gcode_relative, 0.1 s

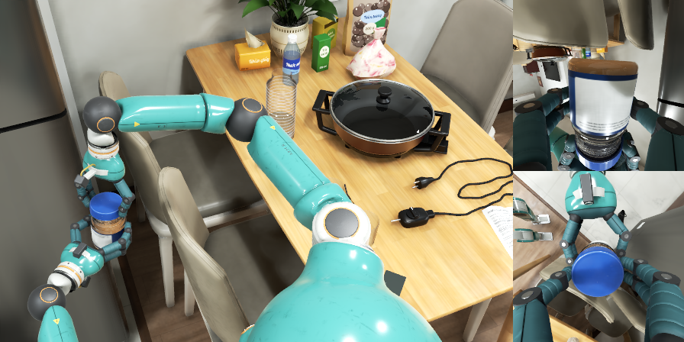R 584 -190 1047, 10 12 -99, 100 -1 10, 64, tips 0 -43 145, 12 37 147, -12 39 147. L 588 -192 978, 5 -100 -7, 99 4 13, 69, tips 0 46 145, 12 -40 146, -12 -40 146. Camera -60 474 1955, 29 -67 -68, -92 -39 0

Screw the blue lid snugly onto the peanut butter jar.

T1 G91 G1 X-1.1 Y1.5 Z-0.3 A-0.6 B-0.7 C4.1 S49.0
T2 G91 G1 X0.0 Y0.0 Z0.0 A0.0 B0.0 C0.0 S53.9
